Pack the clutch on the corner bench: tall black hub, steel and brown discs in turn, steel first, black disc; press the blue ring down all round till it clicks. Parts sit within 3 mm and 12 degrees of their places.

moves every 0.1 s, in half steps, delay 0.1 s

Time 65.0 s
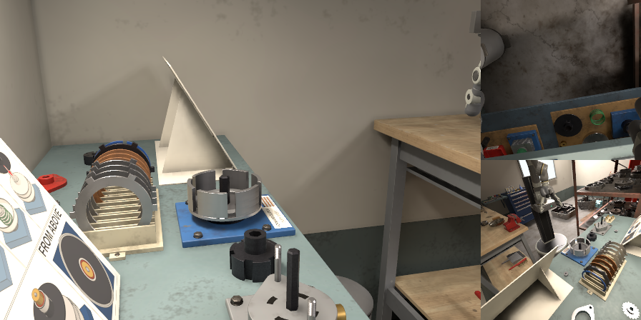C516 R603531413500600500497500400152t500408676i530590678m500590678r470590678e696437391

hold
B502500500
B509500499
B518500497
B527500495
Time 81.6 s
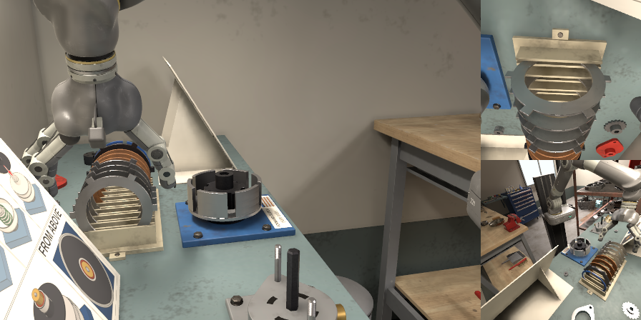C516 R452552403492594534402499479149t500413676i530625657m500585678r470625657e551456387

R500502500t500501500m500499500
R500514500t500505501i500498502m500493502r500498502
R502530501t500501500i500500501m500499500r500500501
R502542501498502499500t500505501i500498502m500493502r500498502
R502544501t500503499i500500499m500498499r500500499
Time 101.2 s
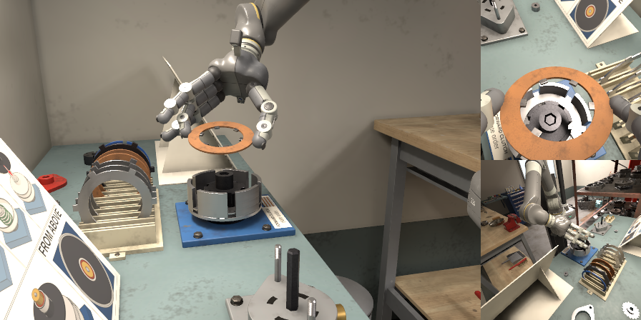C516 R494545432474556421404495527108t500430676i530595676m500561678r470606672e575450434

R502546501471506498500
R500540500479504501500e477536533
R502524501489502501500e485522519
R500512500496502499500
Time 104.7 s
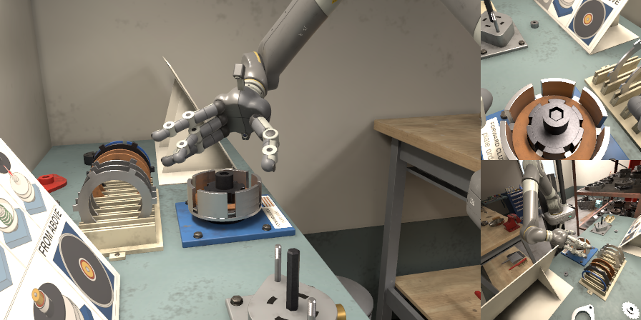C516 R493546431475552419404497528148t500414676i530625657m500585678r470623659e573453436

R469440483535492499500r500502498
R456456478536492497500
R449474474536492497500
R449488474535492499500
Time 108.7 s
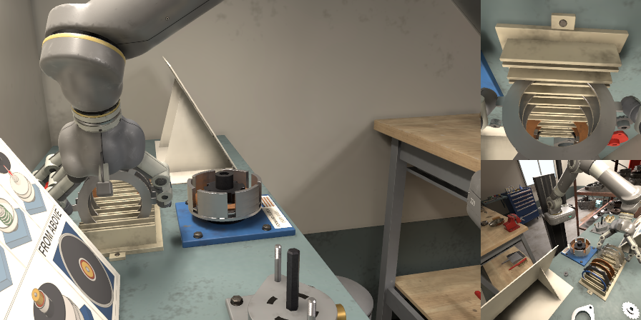C516 R451563409489586549402499479127t500421677i530619662m500571679r470622659e548461377

Rt500512501i500493505m500484501r500492506
R500496500t500512501i500495503m500485501r500492506
R500486500i500499501r500492506
R500462500i500501499m500484501r500492505
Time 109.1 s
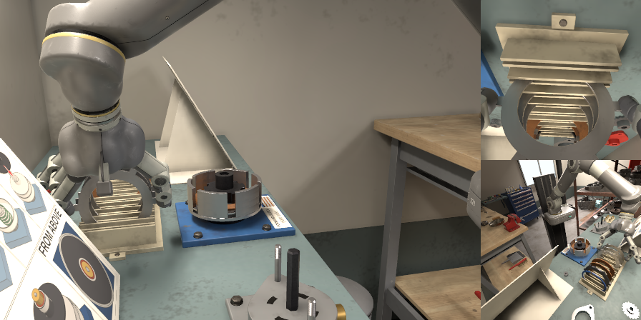C516 R451562409489586549402500479126t500423676i530606672m500572679r470613667e549461377

R502440501r500492505
R502418501r500492505
R500406500496502499500i500503498r500492505
R501408502487504501500r500493504
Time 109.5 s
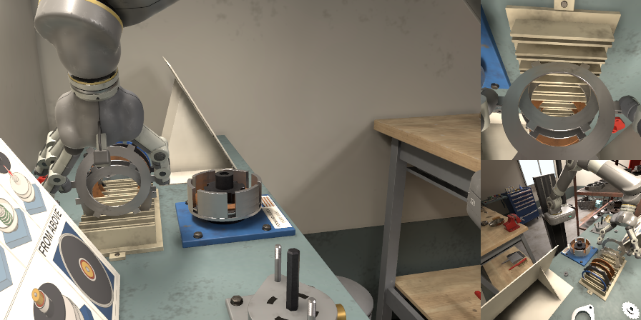C516 R451547409489587549402499479126t500423676i530603673m500572678r470604672e553456379

R504420507479506502500
R517444513470508502500
R528470518466510501500
R537488523465510501500r500498501
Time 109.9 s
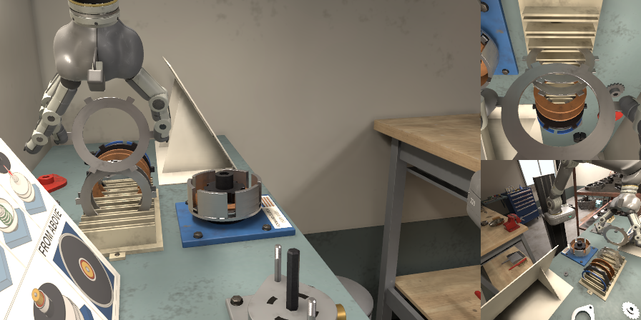C516 R454532411490595530401494485126t500422676i530604673m500571678r470599675e559450387

R545496527462508502500
R548498528462508502500
R549498526462510502500
R547500525462510502500
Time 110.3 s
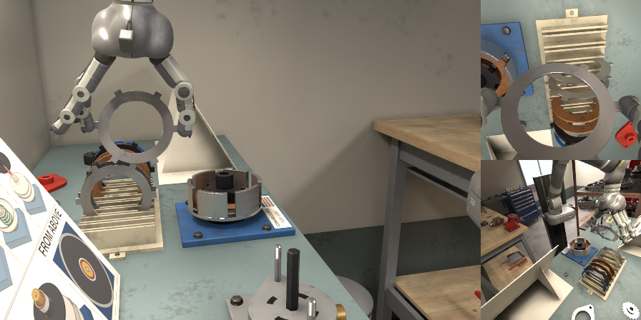C516 R465531416489599503401490494126t500422676i530604673m500571678r470598676e567444398

R548502528463510500500
R548502528463510500500
R547502527462510502500
R549502526462510502500
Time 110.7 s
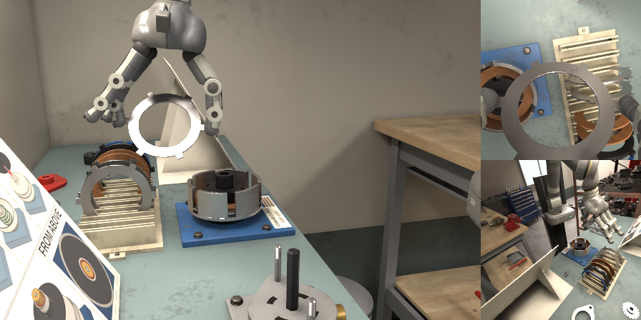C516 R475532422487596476401488505126t500422676i530604673m500571678r470598676e574442406

R549502526462510502500
R549504526463510500500
R549510526463508500500
R547522525463508500500
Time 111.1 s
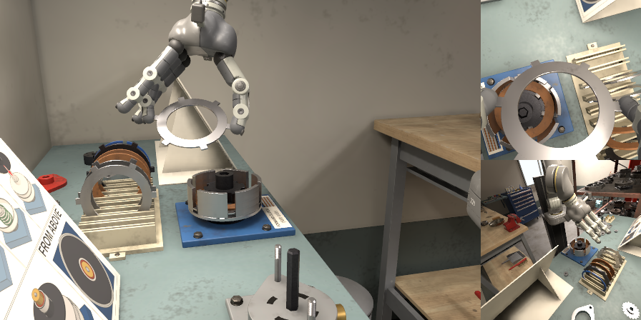C516 R486533427483586451402490515126t500422676i530604673m500571678r470597676e578441414

R545534525463510500500
R538544521462510502500
R529552516464508503500
R516554511465508501500
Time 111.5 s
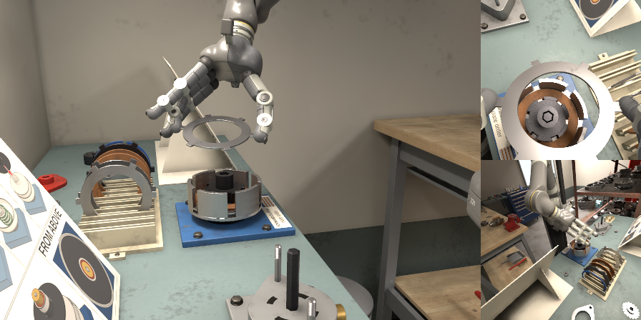C516 R494541431478568430403494524126t500422676i530604673m500571678r470597676e575446425

R507554506466508501500
R503548505473508501500
R503538503479506501500e477534533
R502524499487504501500
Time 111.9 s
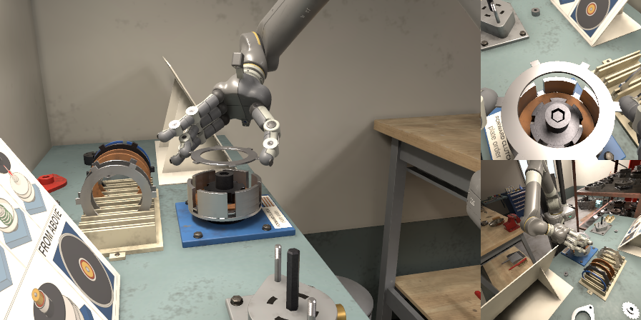C516 R495551432474552418405499530126t500422676i530604673m500571678r470597676e569454435

R501512498
R500502500
hold
hold
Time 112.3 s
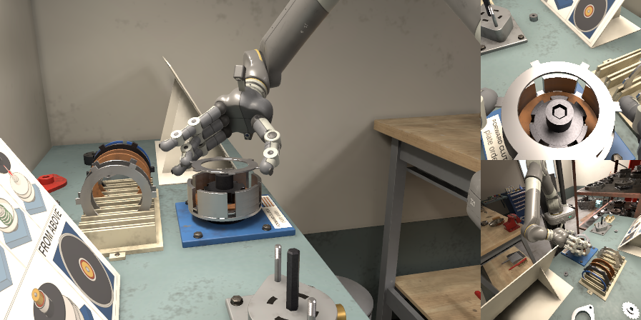C516 R495553431473550418405500531126t500422676i530605673m500571678r470597676e568455436

R500502500502500499500
R500504500506500500500
R498512499509500498500
R498520499509500498500
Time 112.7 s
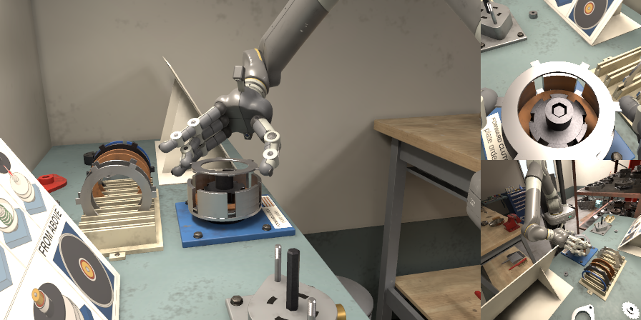C516 R494554432473553419405499531126t500422676i530605672m500571678r470597676e568455435

R498526499
R500528500502500499500
R502528501
R500526500
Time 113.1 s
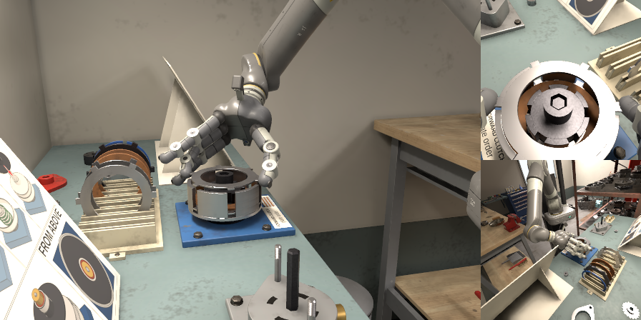C516 R494561432474556421405499531126t500422676i530605672m500571678r470597676e566457435

R500526500
R500524500
R500518500
R500514500
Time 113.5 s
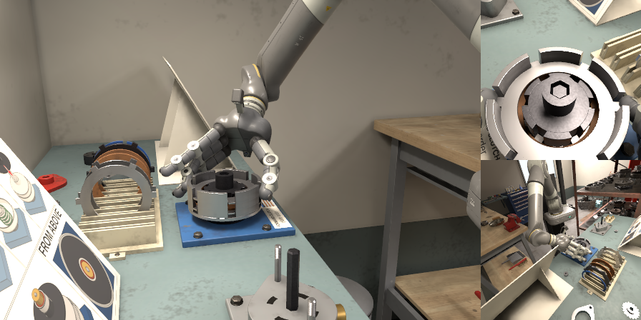C516 R494566431474556421405499531126t500422676i530605672m500571678r470597676e564459437

R500508500
hold
R500500500
hold
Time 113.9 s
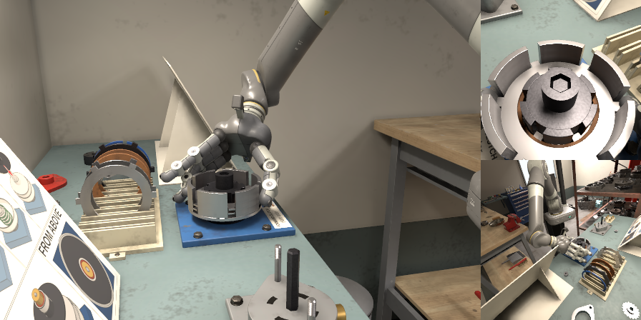C516 R494567431474556421405499531126t500422676i530605672m500571678r470597676e564460438

hold
hold
R500498500t500505501i500502499m500492501
R500496500t500499500i500501500m500500501
R500494500t500498500m500502500
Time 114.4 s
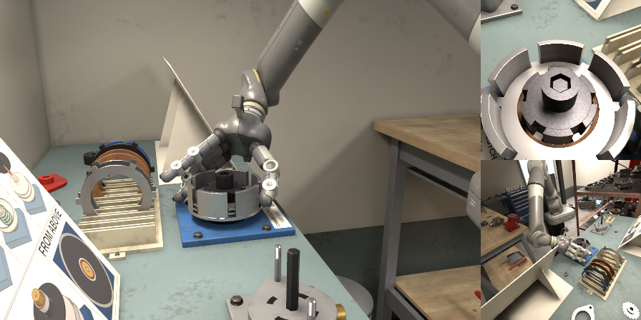C516 R494567431474556421405499531128t500421676i530606672m500573679r470597676e564460437

R500494500t500497500m500503500
Rt500497501m500503500
Rt500493501i500506496m500510500r500508496
Rt500495500i500512491r500516491
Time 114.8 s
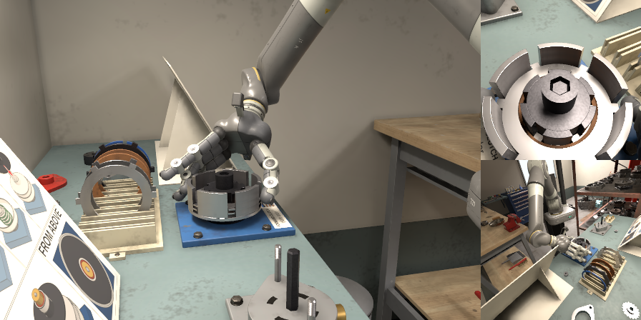C516 R494566431474556421405499531141t500416676i530606671m500580679r470601674e564459437

Rt500498500i500510493r500520487
R502498501t500500499i500513490m500502500r500516488
R500490500t500499500i500512491r500510492
R500476500502500501500t500502500i500512490m500497500r500510491
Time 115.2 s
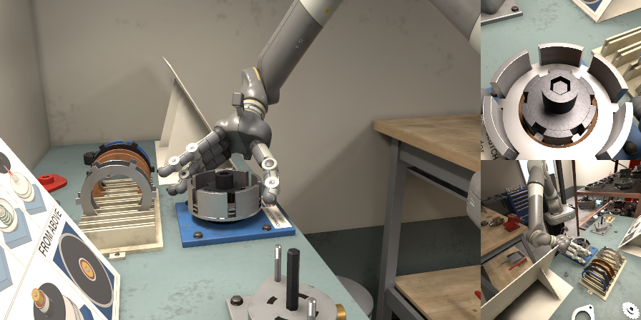C516 R494565432474556421405499531146t500415676i530617664m500584678r470616665e565459437

R501446498508498500500t500503500m500496500
R499416498515496500500t500504500
R488400497525494501500t500504500m500496500
R475402501533492501500
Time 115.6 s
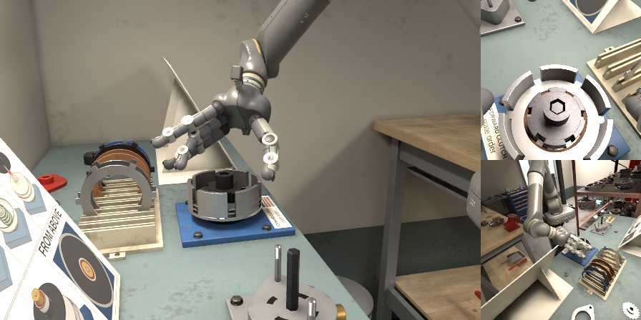C516 R493547432475567430404494528136t500419676i530624657m500578679r470619662e572449428

R453420506535492499500t500503500
R433442509535492499500t500499500m500498500r500505496
R425468509535490501500t500503501i500498502m500493501r500503498
R425486509537490502500t500499500i500500499m500499500r500505496
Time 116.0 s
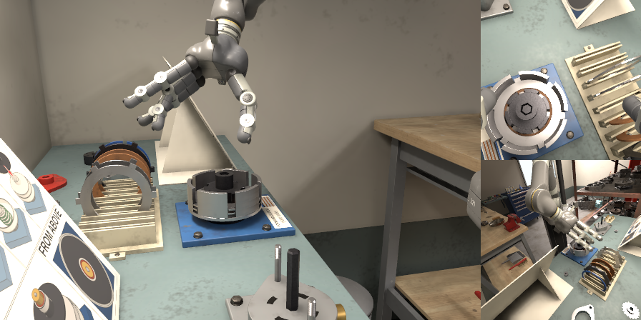C516 R480536433479582446403488520132t500420677i530624657m500575679r470621660e572446419

R425496509537492502500t500505501i500499501m500494501r500502498
R423498510537492502500t500501499i500501499m500503499r500502498
R423500510537492502500i500504496m500503499r500502498
R425500511537492502500t500499499i500503497r500504496
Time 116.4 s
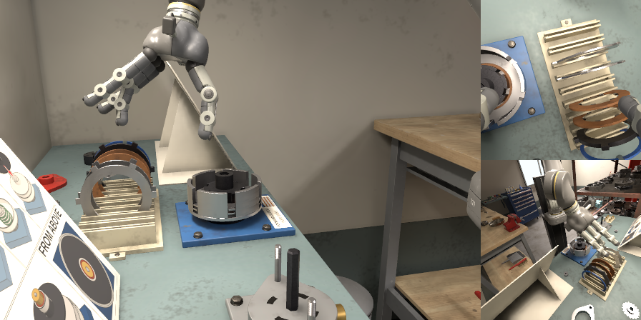C516 R463535436482593470402484509129t500422676i530623659m500574679r470621660e563450414

R427502509537492502500
R429502508537492502500i500503497
R441502505537492502500r500504496
R458504503539492502500r500503497
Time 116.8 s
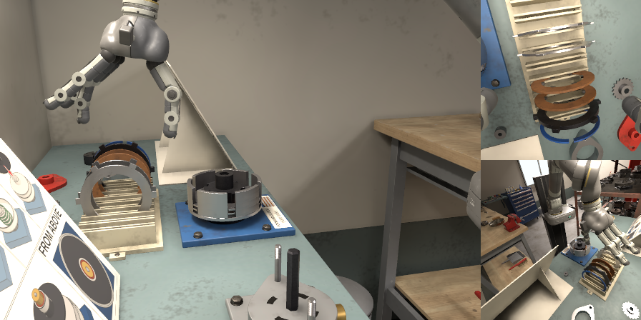C516 R448535438482598495402482498131t500422676i530622659m500576678r470622660e553456408

R477510500539492502500
R493522496537492502500
R499544496537492500500e501492442
R503564497537492500500e495500441
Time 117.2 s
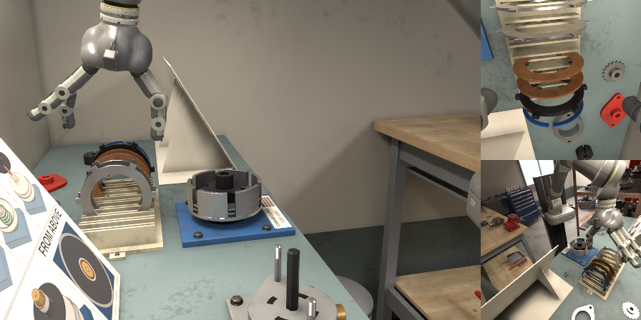C516 R445541438480595524402483486131t500422676i530622659m500576678r470621660e552456397

R502566494533492501500r500503497e494506447
R503558497527494501500
R504538499516496500500
R504520499r500503497
